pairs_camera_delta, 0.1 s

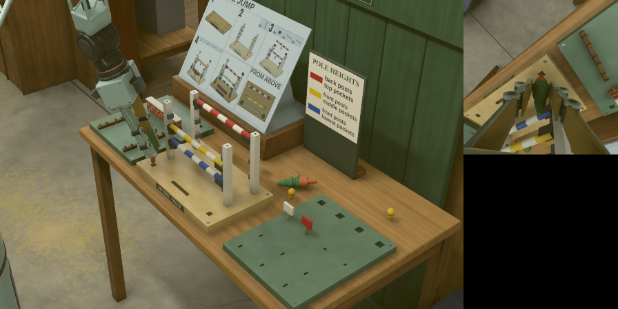R -230 -27 1924, 34 79 50, 14 -57 81, 37. Camera 1938, -1 -83 -56

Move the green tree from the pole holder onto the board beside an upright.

position x=+0 y=+6 z=+4 rotation rx=+0.3 ry=+0.1 rz=-0.3 grip=-36
